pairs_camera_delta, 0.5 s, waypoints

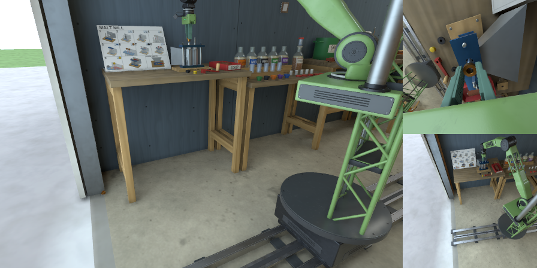R -79 -598 1442, -1 92 40, -44 -36 82, 25. Base. Camera 1018, 1 -92 -40

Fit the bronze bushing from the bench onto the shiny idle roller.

position x=+0 y=+9 z=+4 rotation rx=+0.1 ry=+0.0 rz=+0.1 grip=-24 | base forward=+0 left=+0 turn_left=+0.0
